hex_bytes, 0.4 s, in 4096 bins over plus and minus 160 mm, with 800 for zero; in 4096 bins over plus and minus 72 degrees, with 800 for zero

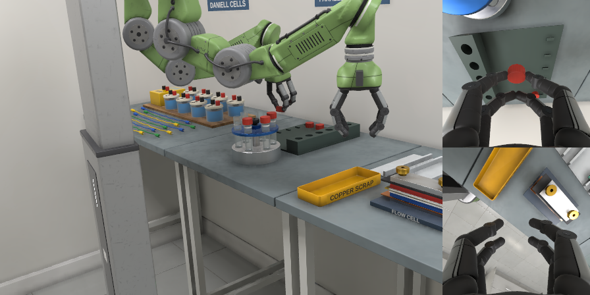R 279 300 1065, 0 100 0, 97 0 -24, 42, tips 19 -28 146, 18 29 146, -18 29 147, -18 -29 147. L 190 373 1699, 20 97 10, -46 0 89, 24, tips 19 20 146, 18 -20 146, -18 -6 141, -18 6 141. Base. Camera 508, -2 29 96, 100 8 0

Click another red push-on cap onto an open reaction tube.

800800800800800800AA5800800800800800800800800800800800800ACC6315D682A8A791AEC4800800800800800800800800800800800800800800800
